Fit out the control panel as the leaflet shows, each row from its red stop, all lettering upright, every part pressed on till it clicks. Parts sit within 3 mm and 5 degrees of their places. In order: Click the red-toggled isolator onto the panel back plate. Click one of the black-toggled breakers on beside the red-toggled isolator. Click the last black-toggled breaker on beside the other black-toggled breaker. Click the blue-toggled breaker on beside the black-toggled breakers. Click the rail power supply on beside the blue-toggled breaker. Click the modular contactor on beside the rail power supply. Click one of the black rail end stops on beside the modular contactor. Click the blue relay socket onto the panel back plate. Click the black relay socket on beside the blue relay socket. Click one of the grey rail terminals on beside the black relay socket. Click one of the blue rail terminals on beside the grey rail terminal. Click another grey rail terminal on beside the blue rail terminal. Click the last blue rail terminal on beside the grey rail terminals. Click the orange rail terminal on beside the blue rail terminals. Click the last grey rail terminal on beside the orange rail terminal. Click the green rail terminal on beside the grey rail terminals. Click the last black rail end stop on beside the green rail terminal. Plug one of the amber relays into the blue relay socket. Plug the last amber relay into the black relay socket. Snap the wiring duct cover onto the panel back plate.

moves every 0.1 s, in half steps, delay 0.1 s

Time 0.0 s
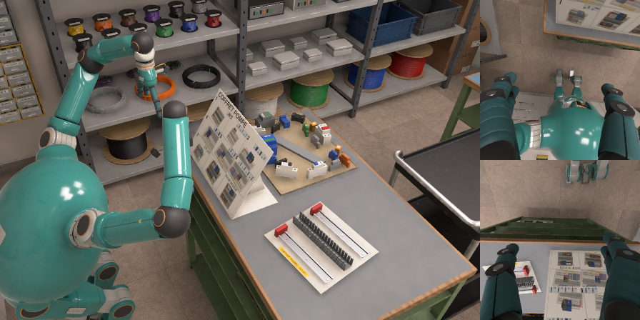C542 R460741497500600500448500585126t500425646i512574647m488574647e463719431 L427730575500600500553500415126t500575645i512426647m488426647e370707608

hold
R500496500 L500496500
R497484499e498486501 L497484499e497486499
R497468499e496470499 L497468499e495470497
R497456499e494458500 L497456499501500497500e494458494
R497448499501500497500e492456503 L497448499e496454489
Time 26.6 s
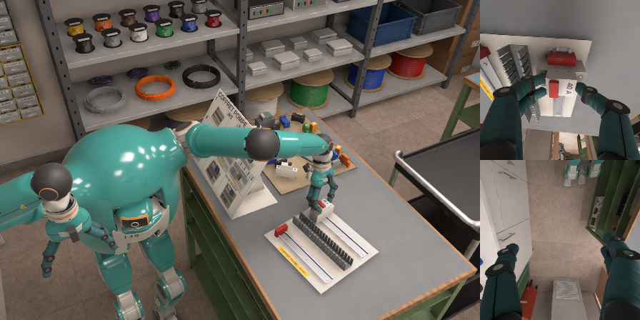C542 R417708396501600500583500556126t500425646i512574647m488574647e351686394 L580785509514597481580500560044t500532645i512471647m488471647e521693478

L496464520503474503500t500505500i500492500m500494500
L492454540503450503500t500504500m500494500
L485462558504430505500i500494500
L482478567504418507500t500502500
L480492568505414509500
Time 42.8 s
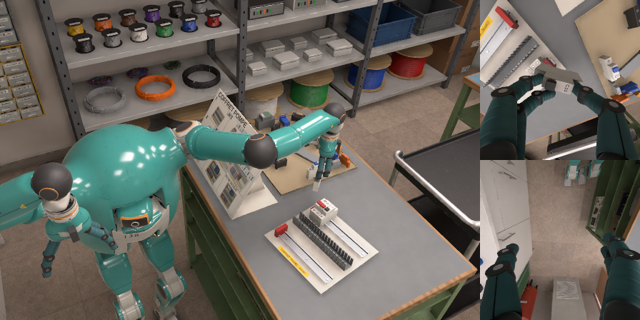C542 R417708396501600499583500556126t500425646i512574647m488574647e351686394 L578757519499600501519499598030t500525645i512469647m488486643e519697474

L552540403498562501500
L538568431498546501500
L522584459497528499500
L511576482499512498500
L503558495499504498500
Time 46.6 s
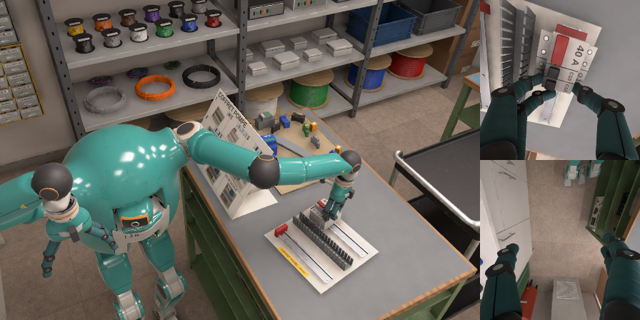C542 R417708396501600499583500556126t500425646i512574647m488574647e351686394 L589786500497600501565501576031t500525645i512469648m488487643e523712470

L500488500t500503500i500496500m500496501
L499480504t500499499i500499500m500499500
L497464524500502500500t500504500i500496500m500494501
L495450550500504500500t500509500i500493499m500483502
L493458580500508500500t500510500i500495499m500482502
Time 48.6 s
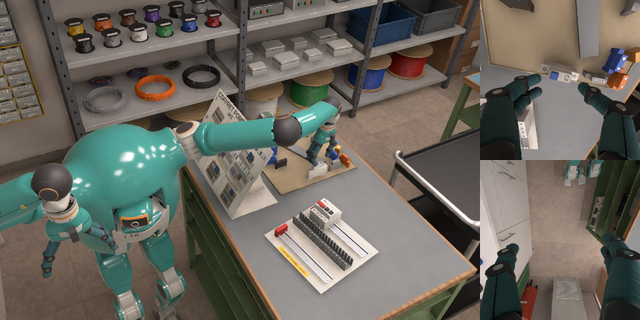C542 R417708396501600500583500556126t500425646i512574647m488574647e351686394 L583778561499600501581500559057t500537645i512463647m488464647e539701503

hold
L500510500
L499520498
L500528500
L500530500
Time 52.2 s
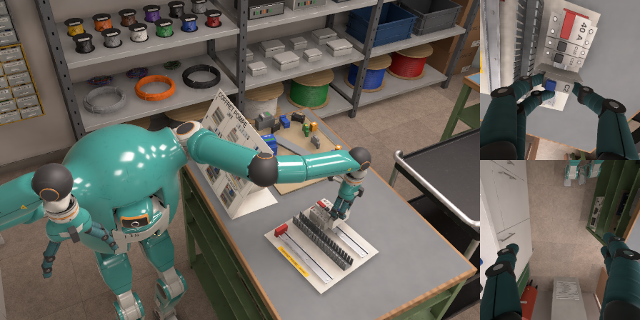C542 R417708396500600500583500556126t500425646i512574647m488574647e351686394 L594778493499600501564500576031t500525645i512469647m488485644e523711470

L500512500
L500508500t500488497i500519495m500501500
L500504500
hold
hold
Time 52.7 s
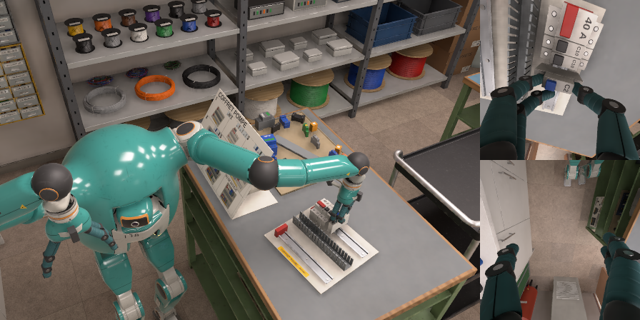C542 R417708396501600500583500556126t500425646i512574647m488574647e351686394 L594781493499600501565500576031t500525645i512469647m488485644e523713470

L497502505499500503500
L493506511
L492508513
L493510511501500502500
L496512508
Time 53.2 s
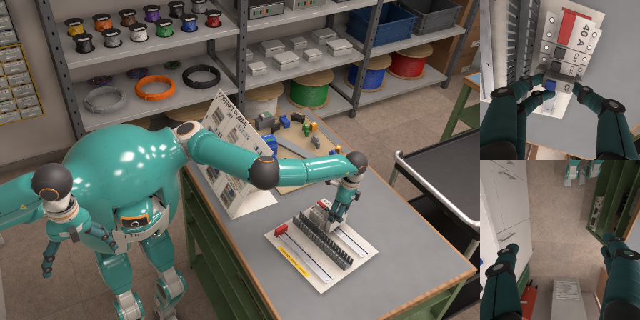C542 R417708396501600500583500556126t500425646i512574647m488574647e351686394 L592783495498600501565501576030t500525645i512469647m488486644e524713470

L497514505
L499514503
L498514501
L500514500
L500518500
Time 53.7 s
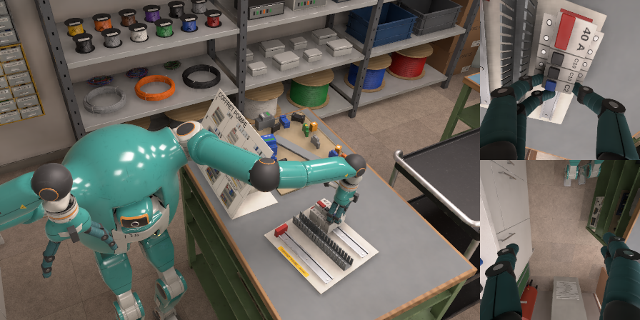C542 R417708396501600500583500556126t500425646i512574647m488574647e351686394 L592786496497600501565501576030t500525645i512470647m488486644e524715470

L500520500
Lt500486496i500517497
hold
hold
L497510499
L497502499
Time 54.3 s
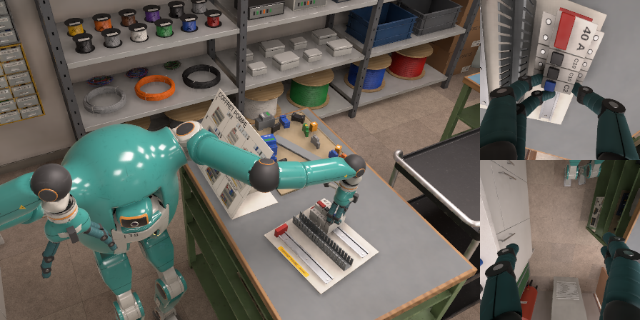C542 R417708396501600500583500556126t500425646i512574647m488574647e351686394 L592786496498600501565500576030t500524644i512469647m488486644e524716470

L499496498
L499492498498500501500
hold
hold
hold
hold
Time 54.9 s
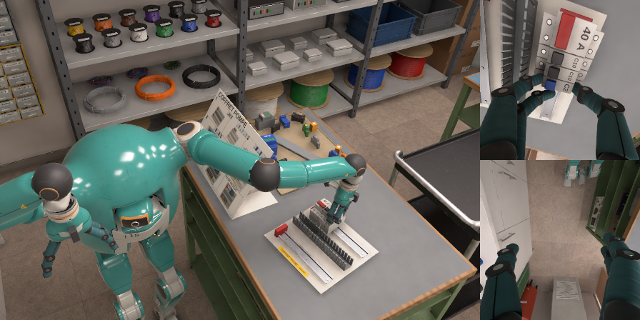C542 R417708396501600499583500556126t500425646i512574647m488574647e351686394 L592786496497600500565502576030t500525645i512469648m488486644e524715470

L499498498t500493498i500509498
Lt500499500i500500501
Lt500502500i500498500m500498500
L500496500t500503500i500497500m500497500
L498488501t500503499i500496499m500495500
L496476508500498500500t500499499i500500499m500499500
L485460530500492500500t500507500i500493500m500487502
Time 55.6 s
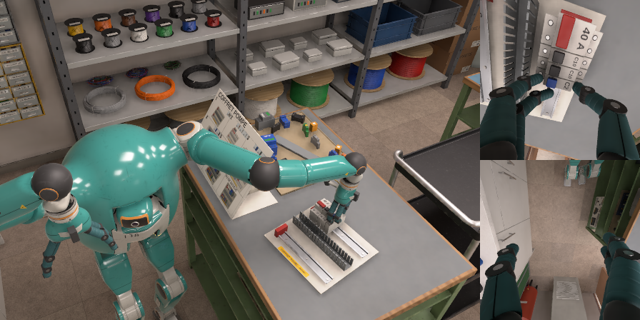C542 R417708396501600500583500556126t500425646i512574647m488574647e351686394 L592784496497600500565502576038t500528645i512465648m488482644e524714470

L469450561500484500500t500509500i500494499m500484502
L453460593502476499500i500497500m500484502e492458509
L442480612502470499500t500505500i500501499e499462515
L438496619500468500500e509476520
L438502619500468500500e520488527
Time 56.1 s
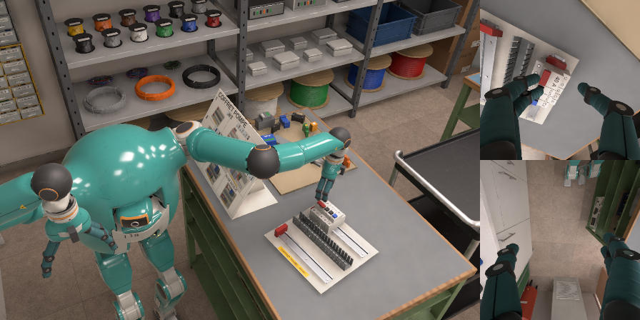C542 R417708396501600500583500556126t500425646i512574647m488574647e351686394 L580775517498600500548501588056t500537645i512462647m488465646e522705472

L438504619503466501500i500501500m500499500e524488534
L438502619503466501500m500499500e531492542
L438502619502468499500e537494553
L438504619502468499500e538496559
L438504619503468501500e541496573
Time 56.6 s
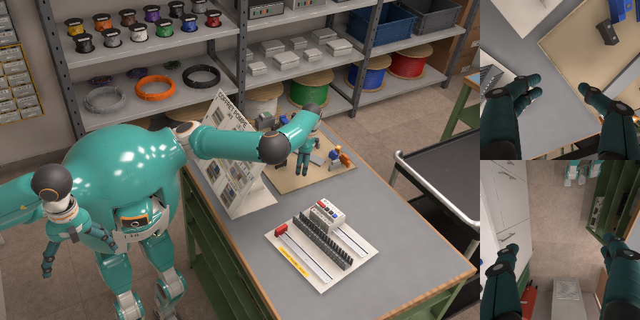C542 R417708396501600500583500556126t500425646i512574647m488574647e351686394 L563775550499600499518501598057t500537645i512463647m488464646e529701483

L439502621503468501500
L438502619502468499500
L440504617502468499500
L442504612502468499500
L448504604502472499500
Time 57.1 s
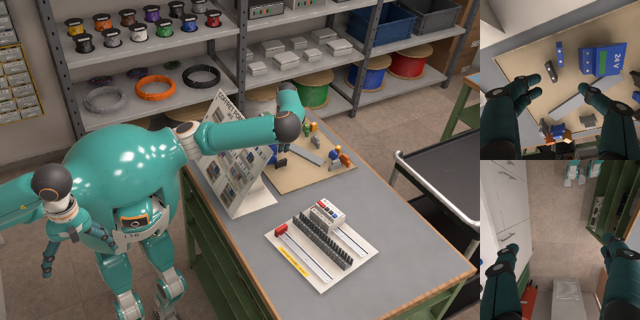C542 R417708396501600500583500556126t500425646i512574647m488574647e351686394 L545776582499600500488500599057t500537645i512463647m488464646e540701506

L458506583503478501500
L469508559503484501500
L482508533502490499500
L492508515
L499508504
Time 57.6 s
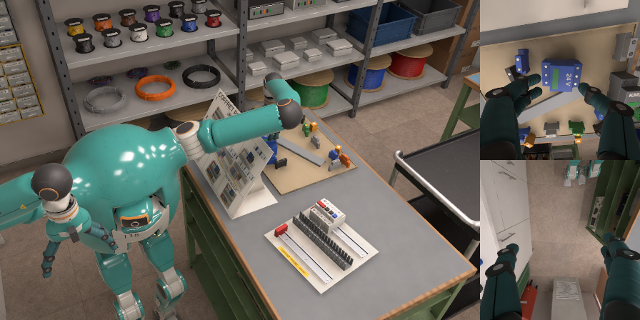C542 R417708396501600500583500556126t500425646i512574647m488574647e351686394 L536778599499600501472499596057t500537645i512463647m488464646e543703525

L501508502
hold
L500502500
hold
hold
L500508500
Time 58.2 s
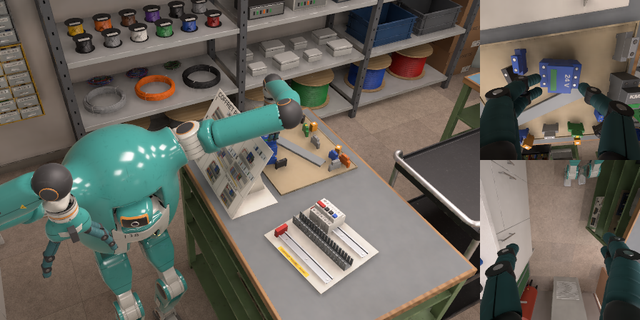C542 R417708396501600500583500556126t500425646i512574647m488574647e351686394 L536779599499600501472499596057t500537645i512463647m488464646e543703526

L500516500
L500522500
L500524500
L500522500
L500518500t500496500i500504500m500504500
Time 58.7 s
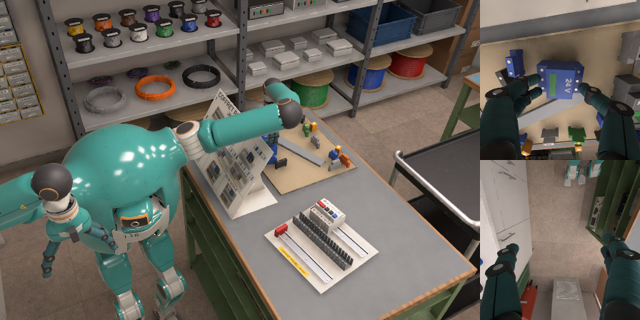C542 R417708396501600500583500556126t500425646i512574647m488574647e351686394 L536784599499600501472499596057t500537645i512463647m488464646e543704527

L500514500t500495500i500505500m500505500
Li500505500
L500502500t500495500i500505500m500505500
Lt500495500i500505500m500505500
Li500505500m500505500
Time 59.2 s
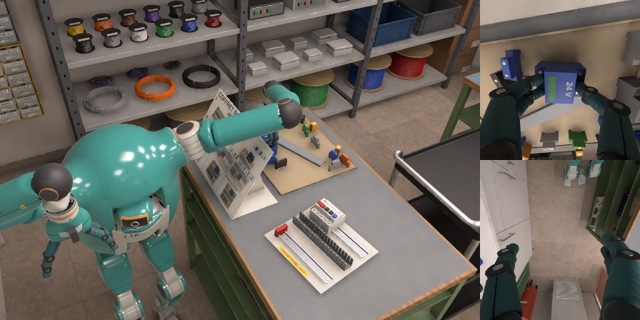C542 R417708396501600500583500556126t500425646i512574647m488574647e351686394 L536787599499600501472499596046t500532645i512469647m488469646e543704528

Lt500500501i500505500m500501500
Lt500496499i500503499m500503499
Lt500485496i500510498m500511498
Lt500475491i500517495m500518495
Lt500474490i500520494m500520494
L500498500t500474490i500521494m500521494
L500490500
L501476497
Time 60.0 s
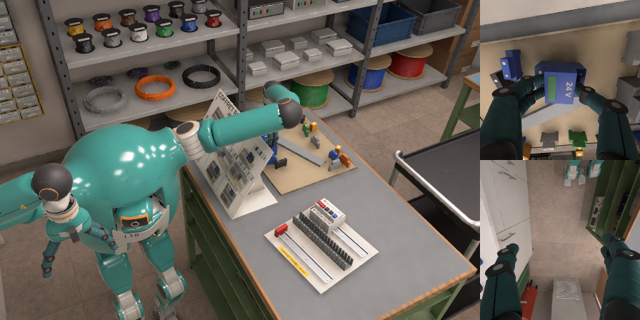C542 R417708396501600500583500556126t500425646i512574647m488574647e351686394 L536787599499600501472499596039t500528645i512472646m488472646e543704528

L508448485500504500500
L518426465500510500500
L533428434500520500500
L546442409500528500500
L555460393498532501500
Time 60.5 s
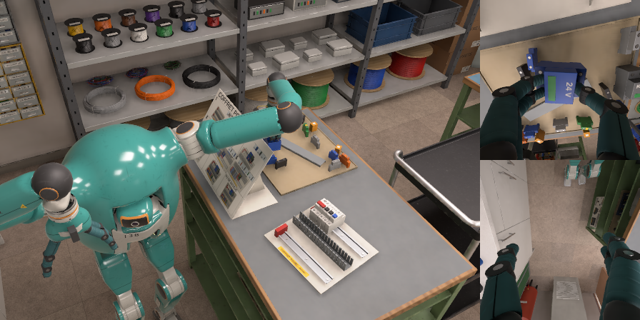C542 R417708396501600499583500556126t500425646i512574647m488574647e351686394 L540773592500600502480498598039t500528645i512472647m488472646e542701517

L558472388498534501500
L558478388500534500500
L558480388500534500500
L558480388500534500500
L558478388500534500500
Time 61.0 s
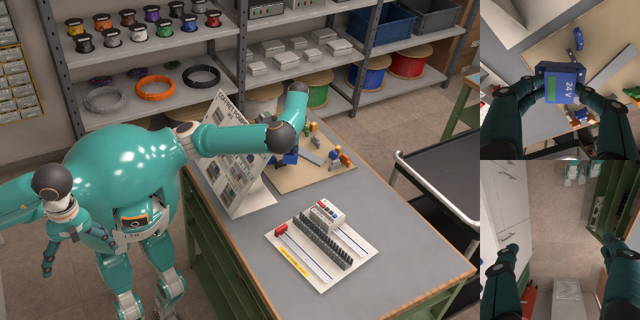C542 R417708396500600499583500556126t500425646i512574647m488574647e351686394 L556765562500600502511498599039t500528645i512472647m488472646e533700490

L559478386497536499500
L560478388497536499500
L558480388498534501500e467496464
L558480388500534500500e471498470
L558478388499534498500e478498478
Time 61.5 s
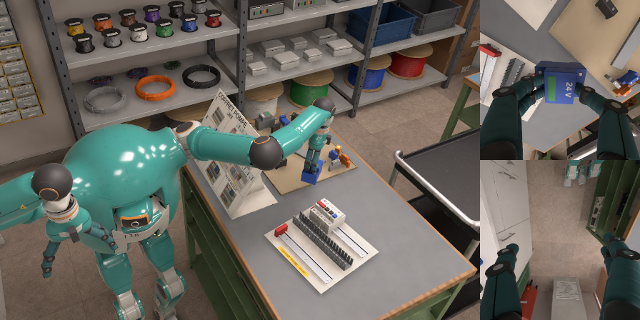C542 R417708396501600500583500556126t500425646i512574647m488574647e351686394 L573760531500600502543499590039t500528645i512472647m488472646e522700475

L558480388499534498500
L558480388497534499500
L559490390498534501500
L554518396498532501500
L548550408499530498500
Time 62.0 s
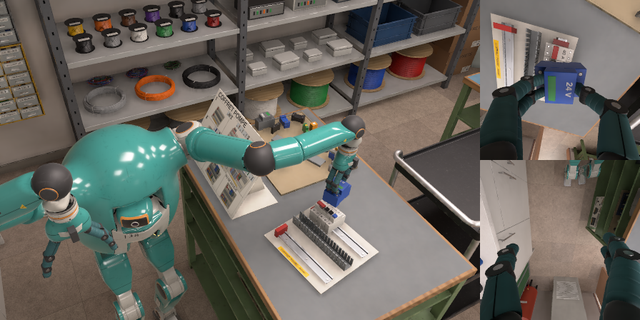C542 R417708396501600500583500556126t500425646i512574647m488574647e351686394 L590755501500600502570499572039t500528645i512472647m488472646e520702472

L532578439499520498500
L517592469497510499500
L507582489
L502560499
L501536502
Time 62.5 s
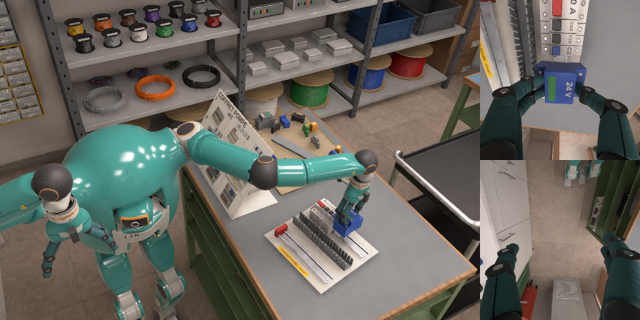C542 R417708396501600500583500556126t500425646i512574647m488574647e351686394 L597775486500600501580499559039t500528645i512472647m488472646e524714470

L501518502
L501510502
L498508501
hold
hold
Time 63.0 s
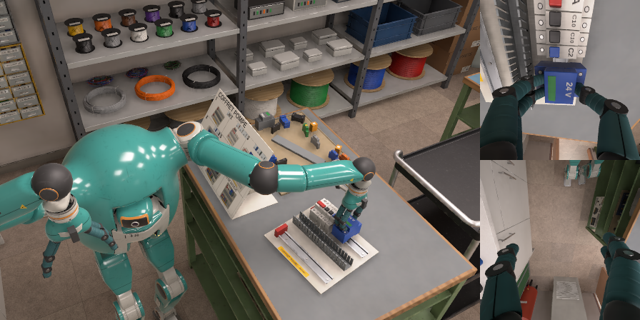C542 R417708396501600500583500556126t500425646i512574647m488574647e351686394 L598781486501600501580499560039t500528645i512472647m488472646e524717469

hold
L497502505
L493506511
L491510511498500501500
L491510511
L496512508
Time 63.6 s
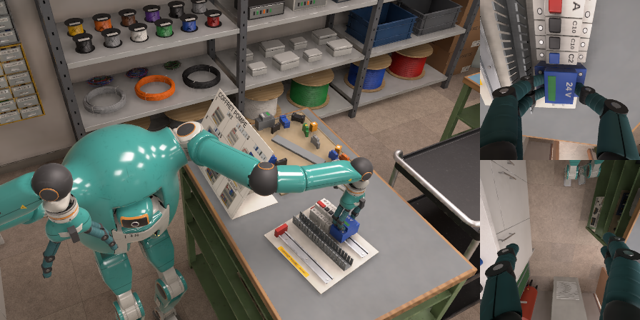C542 R417708396501600500583500556126t500425646i512574647m488574647e351686394 L596782487501600501580499560039t500528645i512472647m488472646e524718469

L499512503
L500514500501500502500
L498514501
L498514501
L498520501
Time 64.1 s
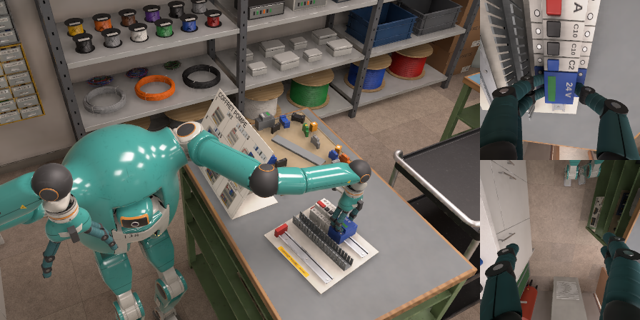C542 R417708396501600500583500556126t500425646i512574647m488574647e351686394 L596786489500600500580500560039t500528645i512472646m488472646e524719469

L500520500
L500520500
hold
hold
L498510501
L498500501
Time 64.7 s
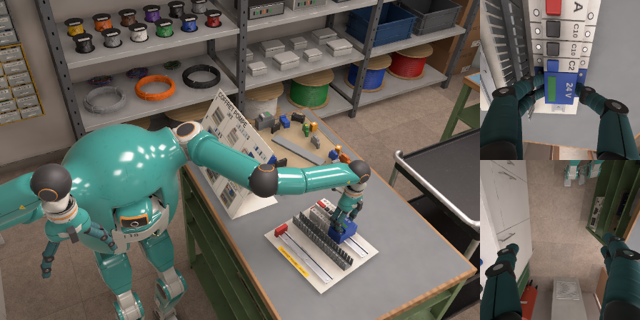C542 R417708396501600500583500556126t500425646i512574647m488574647e351686394 L596786489500600500580500560039t500528644i512472646m488472646e524720469

L498496501
L498492501
Le498488501
hold
hold
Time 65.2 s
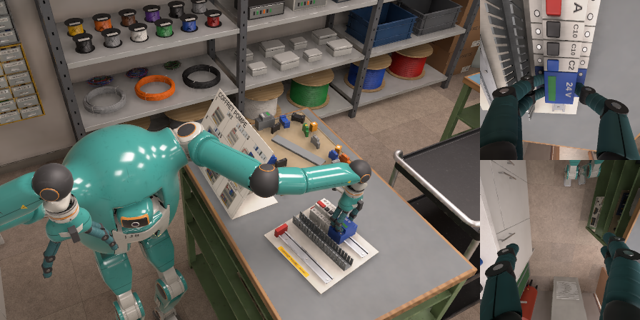C542 R417708396501600500583500556126t500425646i512574647m488574647e351686394 L596786489499600500580500560039t500528645i512472647m488472646e524719469

hold
L500496500t500487496i500511497m500510497
Lt500501500i500501500m500501500
Lt500502500i500499500m500499500
Lt500502500i500497500m500497500
L498488501t500503500i500496500m500496500
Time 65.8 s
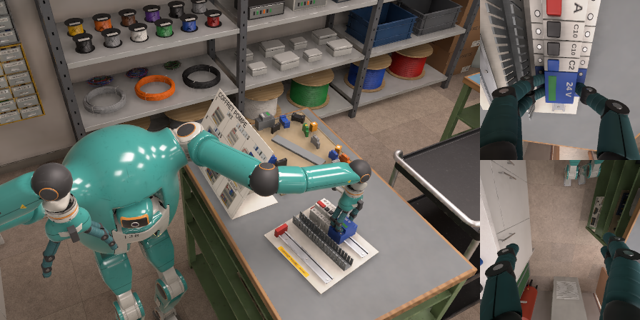C542 R417708396501600500583500556126t500425646i512574647m488574647e351686394 L596786489500600500580500560043t500531645i512471647m488471647e524718469

L497478505t500499500i500500499m500500499
L489462525t500505500i500494500m500495500
L481450552500502500500i500495500m500495500
L470458581t500505500
L459478606500504500500
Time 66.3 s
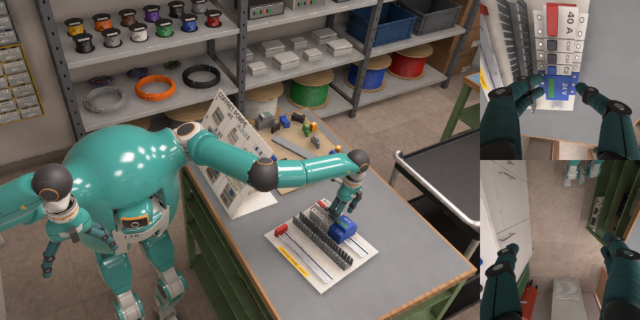C542 R417708396501600500583500556126t500425646i512574647m488574647e351686394 L593778494500600500581500559052t500534645i512466647m488466647e523713469

L454494616t500502501
L455500618502504499500
L455502618503504501500e519476534
L455502618503504501500e526480542
L455502618501504502500e531484549
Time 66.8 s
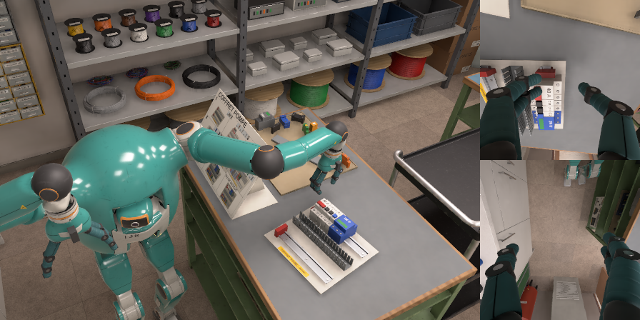C542 R417708396501600500583500556126t500425646i512574647m488574647e351686394 L582775522500600500582500557057t500538646i512464647m488464647e526706475

L455504618501504502500
L454502616502504499500
L454502616502504499500
L455502618502504499500
L455502618501506502500
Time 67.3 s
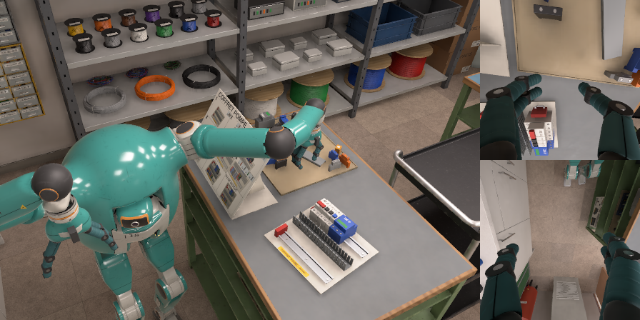C542 R417708396501600500583500556126t500425646i512574647m488574647e351686394 L568775557500600500585500553057t500538646i512464647m488464647e535702492

L455502618
L457502617502504499500
L455500618502504499500
L454500616502504499500
L454502616502504499500
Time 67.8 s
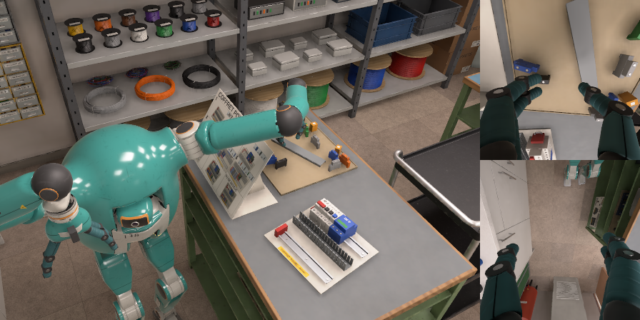C542 R417708396501600500583500556126t500425646i512574647m488574647e351686394 L556776586499600500587501550057t500538646i512464647m488464647e542701517

L454502616502504499500
L456502616500504500500
L456504616500504500500
L458504609502504499500
L462504597
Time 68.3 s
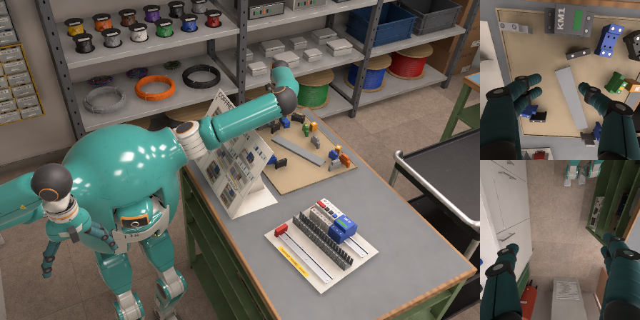C542 R417708396501600500583500556126t500425646i512574647m488574647e351686394 L542776621499600500589501546057t500538646i512464647m488464647e540704547

L472506575502502499500
L480508553
L487508532
L494508515
L499508504
